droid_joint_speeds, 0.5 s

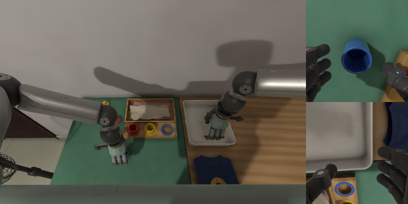R joints 97 55 -123 121 -64 -10 -28, 411 -276 173, 0 1 -100, -100 -1 0, 59, tips 0 -39 145, 23 38 147, 0 38 146, -23 37 146. L joints 77 34 -120 120 -62 -28 -2, 329 157 79, 0 1 -100, 99 10 0, 77, tips 0 48 145, 23 -47 146, 0 -47 147, -23 -47 147. Torso joints 883. Base. Camera 128 -1 799, 58 0 -82, 0 -100 0

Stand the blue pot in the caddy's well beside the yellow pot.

[0.00, 0.00, 0.00, 0.00, 0.00, 0.00, 0.00, 0.53, 0.000, 0.000, 0.000, 0.000, 0.000, 0.000, 0.000, 0.000, 0.000, 0.000, 0.000, 0.000, -0.07, -0.04, -0.06, -0.13, 0.12, -0.04, -0.11, 0.56, 0.000, -0.023, 0.000, 0.000, 0.023, -0.001, 0.000, 0.024, 0.000, 0.000, 0.024, 0.001, 0.000, 0.000, 0.000, 0.000]
